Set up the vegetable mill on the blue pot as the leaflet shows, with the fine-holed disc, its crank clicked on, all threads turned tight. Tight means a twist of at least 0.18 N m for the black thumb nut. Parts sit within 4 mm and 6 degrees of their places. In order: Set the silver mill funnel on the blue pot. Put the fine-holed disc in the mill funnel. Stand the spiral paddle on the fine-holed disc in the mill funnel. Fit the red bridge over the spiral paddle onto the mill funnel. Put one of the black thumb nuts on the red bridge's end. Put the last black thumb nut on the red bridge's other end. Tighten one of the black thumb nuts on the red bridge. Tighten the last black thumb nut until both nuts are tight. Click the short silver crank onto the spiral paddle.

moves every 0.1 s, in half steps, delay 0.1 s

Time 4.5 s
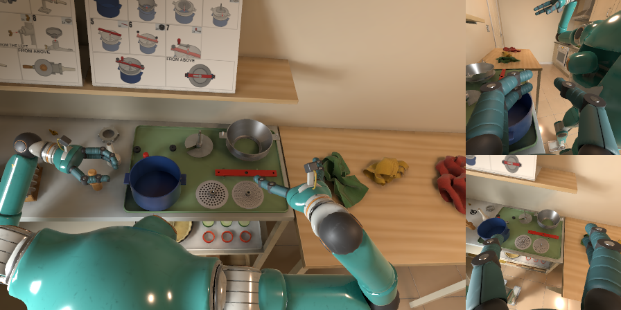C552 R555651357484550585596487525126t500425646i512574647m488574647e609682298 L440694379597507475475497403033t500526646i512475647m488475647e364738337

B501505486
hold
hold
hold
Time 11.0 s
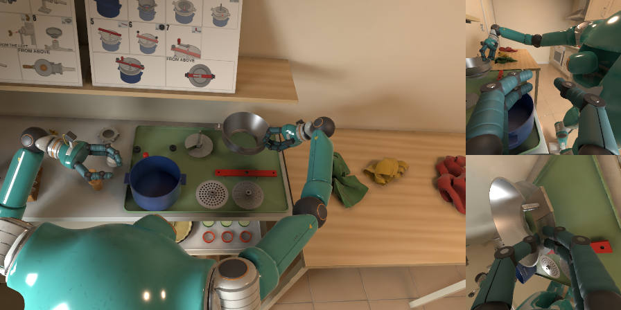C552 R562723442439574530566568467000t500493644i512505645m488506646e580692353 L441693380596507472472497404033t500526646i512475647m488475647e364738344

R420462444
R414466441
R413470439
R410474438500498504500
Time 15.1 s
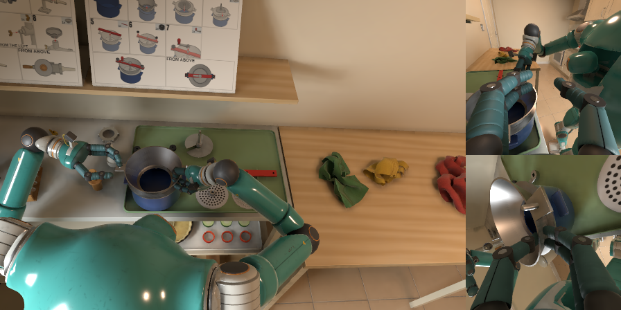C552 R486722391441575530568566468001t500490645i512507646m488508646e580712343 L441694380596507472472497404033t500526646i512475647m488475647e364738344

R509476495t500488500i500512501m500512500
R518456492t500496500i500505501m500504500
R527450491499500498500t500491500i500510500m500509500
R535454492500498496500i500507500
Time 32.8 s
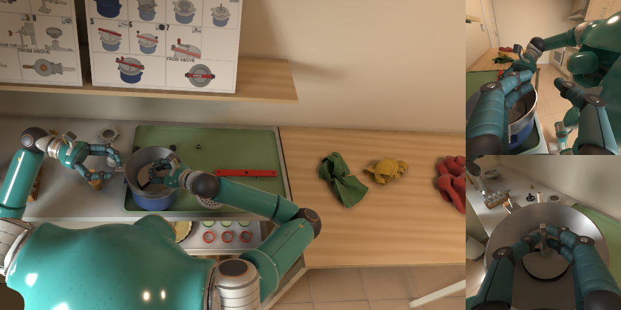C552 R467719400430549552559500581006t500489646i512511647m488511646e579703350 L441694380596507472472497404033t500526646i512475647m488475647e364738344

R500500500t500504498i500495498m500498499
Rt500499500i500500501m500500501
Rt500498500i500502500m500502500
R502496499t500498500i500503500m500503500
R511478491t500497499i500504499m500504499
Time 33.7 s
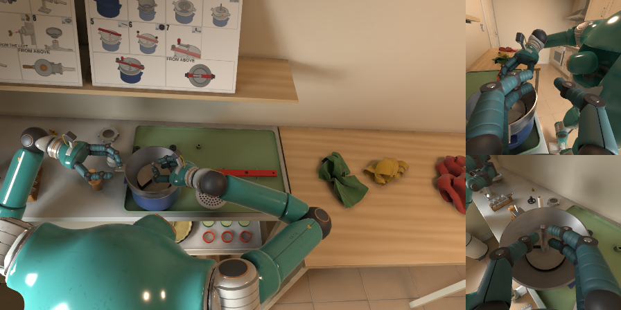C552 R473710396429549551559502580017t500483646i512517647m488517646e584696348 L441694380596507472472497404033t500526646i512475647m488475647e364738344

R556460514465518506500
R566474522454528508500
R570488527445538508500e522450478
R569502528443542509500e516462484
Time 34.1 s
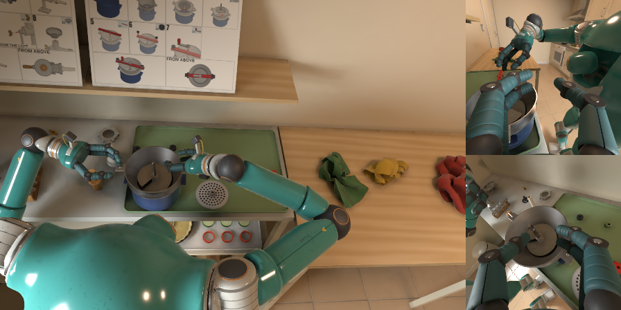C552 R486702399435559547571527565041t500470646i512529647m488529647e591684343 L441694380596507472472497404033t500526646i512475647m488475647e364738344

R566516527445546508500
R563530526446548506500
R561532527448550506500
R560540525450554505500
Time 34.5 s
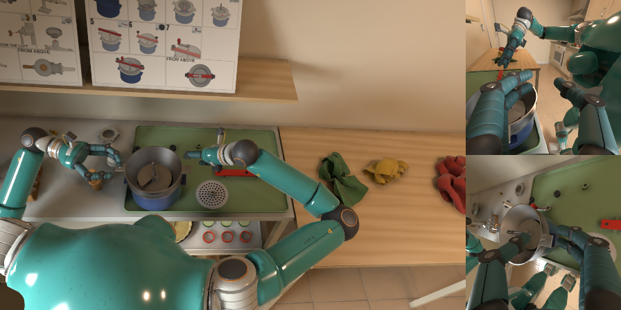C552 R500706405445574540584551521042t500470646i512529647m488529647e593678341 L441694380596507472472497404033t500526646i512475647m488475647e364738344

R560544525453556502500
R558544525454556501500
R558546525457558501500
R559546526461560499500
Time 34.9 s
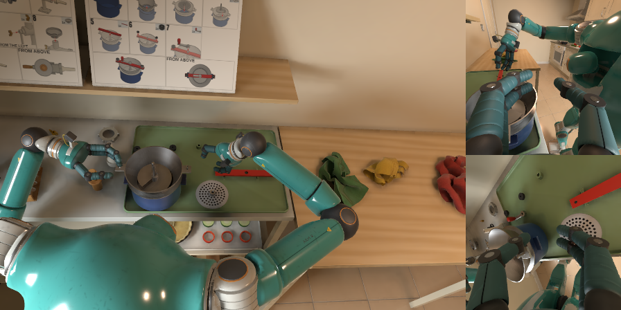C552 R514716410458585532579551468042t500470646i512529647m488529647e593678341 L441694380596507472472497404033t500526646i512475647m488475647e363738344

R559548526463562496500
R557548527467562494500
R560550528468564493500
R561552527470564492500
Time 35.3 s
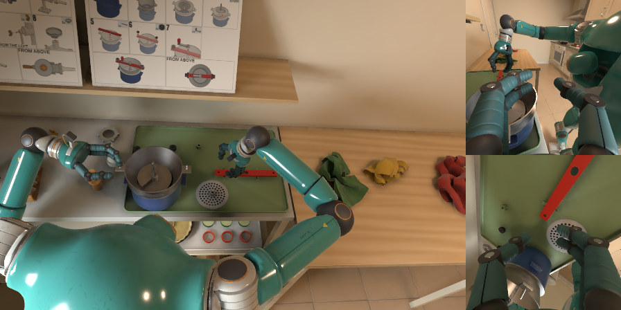C552 R529728416475594522550532419042t500470646i512529647m488529647e590679345 L441694380596507472472497404033t500526646i512475647m488475647e363738344

R561552527472560488500
R561550527476554486500
R556548526481546483500
R544538521488532486500
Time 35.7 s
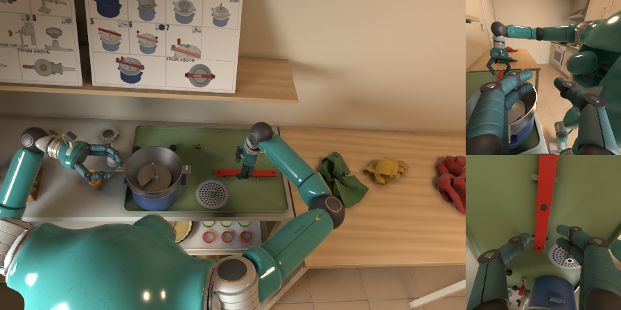C552 R541738421489599513518515403042t500470646i512529647m488529647e587681349 L441694380596507472472497404033t500526646i512475647m488475647e363738344

R529526515492518491500
R517512506496508493500
R506506503
hold
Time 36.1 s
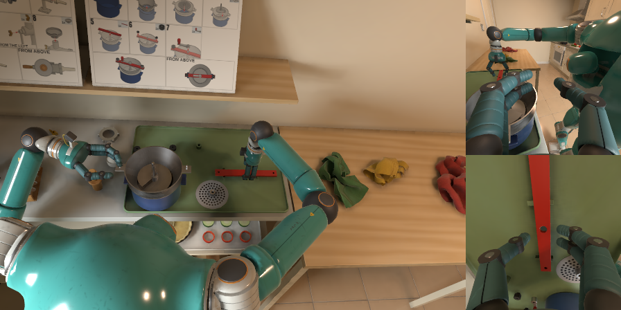C552 R547743423497600508506508401042t500470646i512529647m488529647e584682352 L441694380596507472472497404033t500526646i512475647m488475647e363738344

hold
hold
R505510502
R509522504t500505500i500495500m500496500
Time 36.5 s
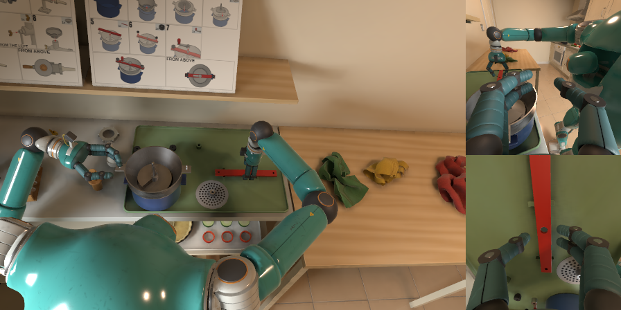C552 R547743423497600508507508401042t500470646i512529647m488529647e584682352 L441694380596507472472497404033t500526646i512475647m488475647e363738344

R506528503t500506500m500495500
R501524502i500495500
R500516500t500506500i500495500m500495500
Rt500506500i500495500m500495500
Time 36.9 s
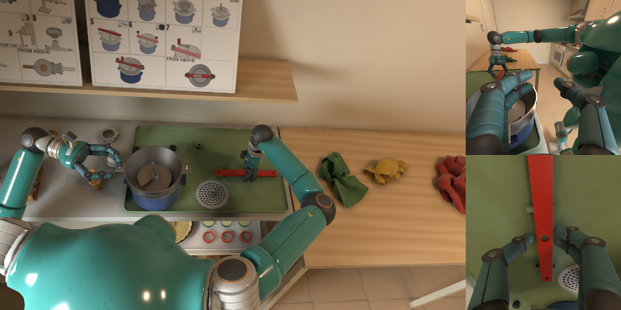C552 R548749424497600508507508401030t500476646i512524647m488524646e583685352 L441694380596507472472497404033t500526646i512475647m488475647e364738344

Rt500506500i500495500m500495500
Rt500506500i500494500m500495500
Rt500501500i500499500m500499500
Rt500507497i500495498m500496498
Rt500513494i500490496m500491497
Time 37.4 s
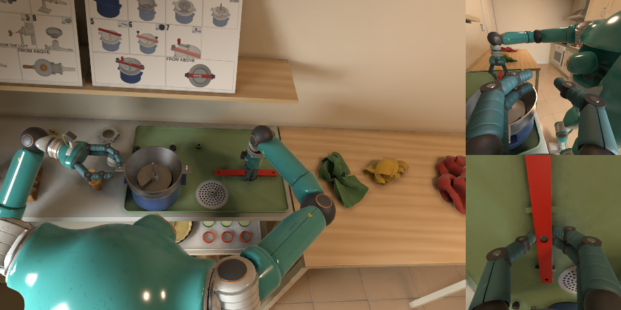C552 R548749424497600508507508401023t500480647i512520647m488521647e583685352 L441694380596507472472497404033t500526646i512475647m488475647e364738344

Rt500518492i500487495m500488496
Rt500516493m500488496
R500494500i500486495m500487496
R498474501t500515494
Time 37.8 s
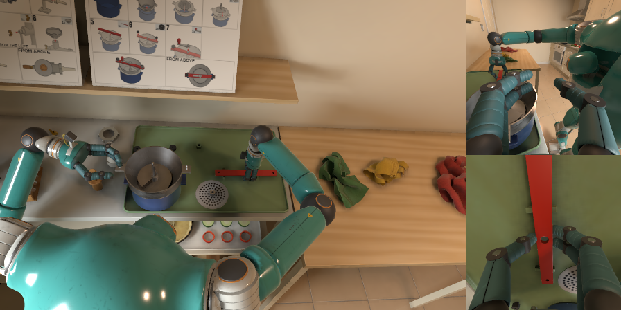C552 R548749424497600508507508401021t500482645i512520647m488520646e583685352 L441694380596507472472497404033t500526646i512475647m488475647e364738344

R494452501
R480432497
R463422496498500501500
R442420496499500503500e484460521
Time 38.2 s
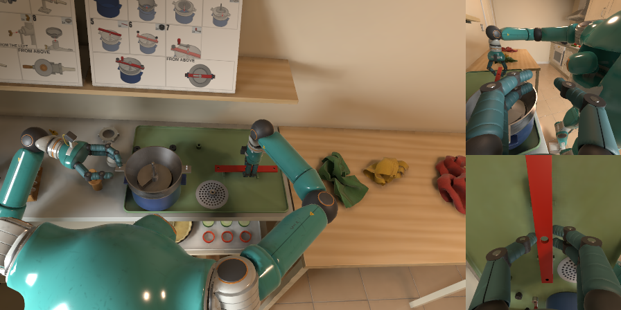C552 R546740424497600508507509401021t500482645i512520647m488520646e583681353 L441694380596507472472497404033t500526646i512475647m488475647e364738344

R426426496
R416434495499502503500
R410440491
R406448489
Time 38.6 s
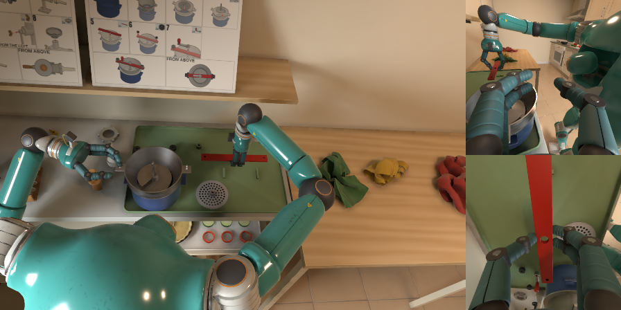C552 R531723423495600508506509401021t500482645i512520647m488520646e578673358 L441694380596507472472497404033t500526646i512475647m488475647e364738344

R404456488
R399464484
R399472479
R398478478
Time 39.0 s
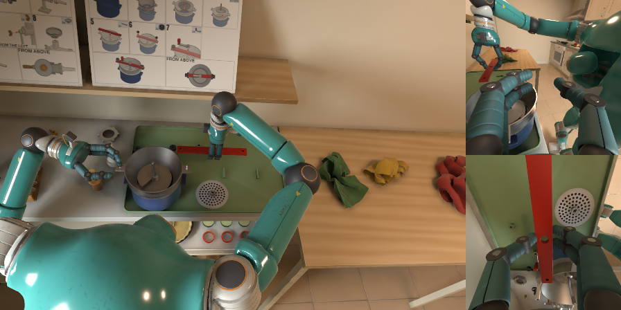C552 R510714420495600508506509401021t500482645i512520647m488520646e568669366 L441694380596507472472497404033t500526646i512475647m488475647e363738344

R397482476
R395484477499500498500
R395486477
R402486477
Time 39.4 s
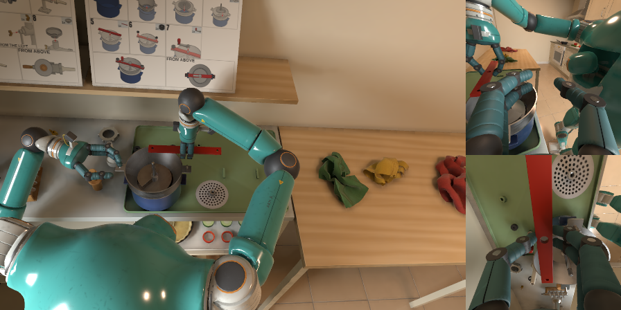C552 R488709415496600508506508400021t500482645i512520647m488520646e553666373 L441694380596507472472497404033t500526646i512475647m488475647e363738344

R412488479502500499500
R436492484
R457496490
R478498494
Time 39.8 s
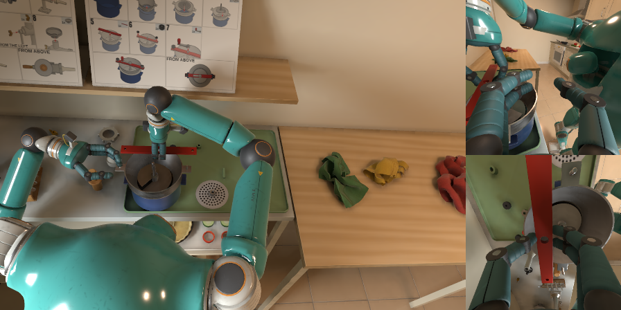C552 R468707411497600509505509401021t500482645i512520647m488520646e537663377 L441694380596507472472497404033t500526646i512475647m488475647e363738344

R490498499
hold
hold
hold
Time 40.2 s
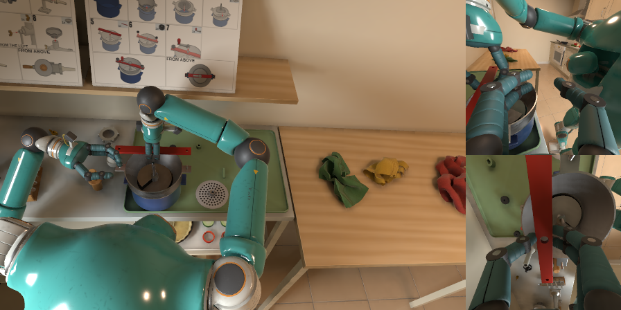C552 R466707411496600509506509401021t500482645i512520647m488520646e536663378 L441694380596507472472497404033t500526646i512475647m488475647e363738344

R502502478
R501506458498498501500
R502506455
R502508467
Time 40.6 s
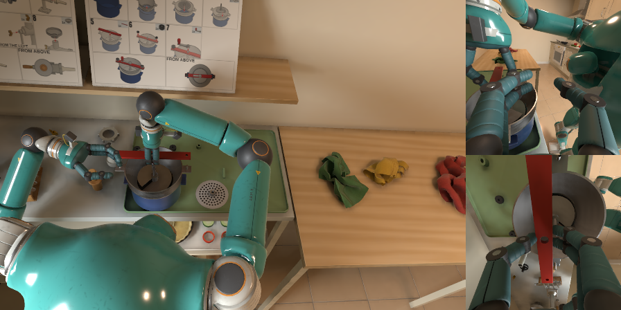C552 R466708404496600508506508401021t500482645i512520647m488520646e538664377 L441694380596507472472497404033t500526646i512475647m488475647e363738344

R501512481
R501516493
R500522500
R500528500
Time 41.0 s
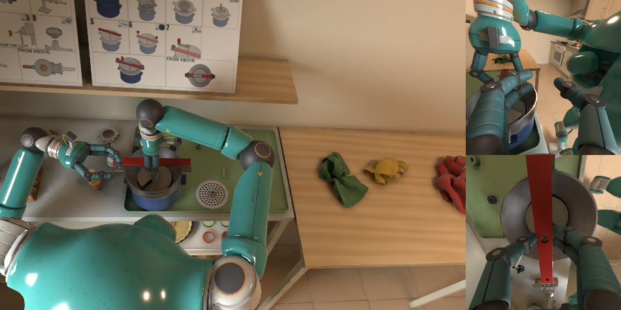C552 R466710401496600508506508401021t500482645i512520647m488520646e539665377 L441694380596507472472497404033t500526646i512475647m488475647e363738344

R499530498
R500536500
R498524501t500511496
Rt500507498i500495499m500495499
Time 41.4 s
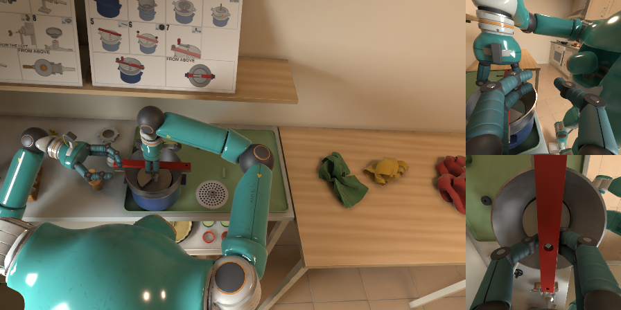C552 R466716402496600508506508401000t500493641i512509643m488511643e540669377 L441694380596507472472496404033t500526646i512475647m488475647e364738344

Ri500496500
Ri500495500m500495499
Rt500507497i500494499m500494498
Lt500499500i500501500m500501500
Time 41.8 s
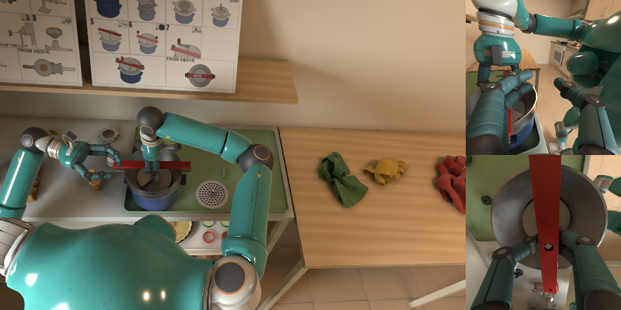C552 R466716401496600508506508401000t500494642i512508644m488510644e540669377 L441694380596507472472497404033t500526646i512475647m488475647e363738344

Rt500503499i500498499m500497499 L495506512503500505500
R500500500t500499500i500502500m500501500 L485516529507498512500
Rt500498500i500503500m500502500 L474530552510496522500i500501500m500501500
Rt500497500i500505500m500503500 L463542569514494529500
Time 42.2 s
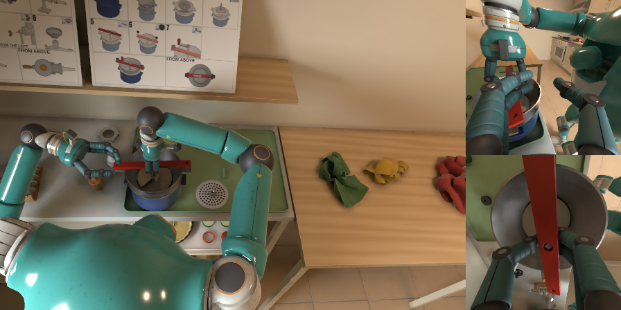C552 R466716401496600508506508401000t500493642i512508644m488511644e540669377 L439696385595514473473498404032t500525646i512476647m488476647e362736346

R500484500t500496500i500506500m500504500 L459548578516492532500
R502460499t500492502i500509502m500507502 L460550580517490534500
R505442502500494500500t500487502i500514502m500512501 L468554578517490534500
R510438501503486501500t500486503i500517503m500514502 L477556573515490535500
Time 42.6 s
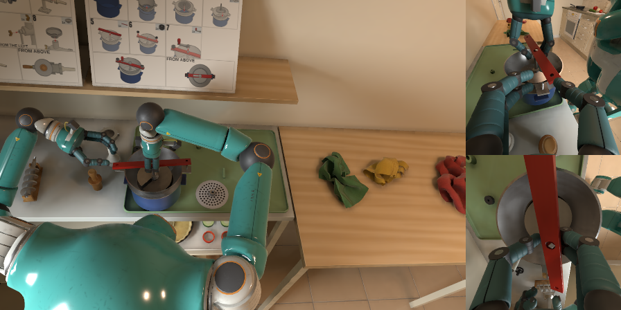C552 R466711401496600508507508401011t500488643i512514644m488517645e539667377 L431707402591538482479504402031t500525646i512476646m488476646e358728353

R523450503506468503500t500489502i500516502m500513501 L496558566515492535500
R538466506512450505500i500513502m500510501 L517560559515490535500
R553484509515434505500t500496501i500507501m500505501 L532562556515490535500
R562496508519426505500i500497500m500497500 L538560554514490536500
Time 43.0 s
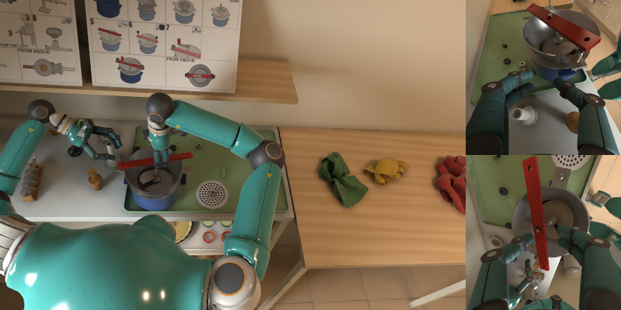C552 R472702402491599513535515407039t500475645i512532647m488532647e545662375 L432721416578562493484510402031t500525646i512476646m488476646e358722360

R562504508524424505500i500494500m500493500 L538556554512492537500
R562508508527424503500i500493499 L534554552510492538500
R562512508530424499500 L531548554507492537500
R563514510531424498500 L527542551506494538500
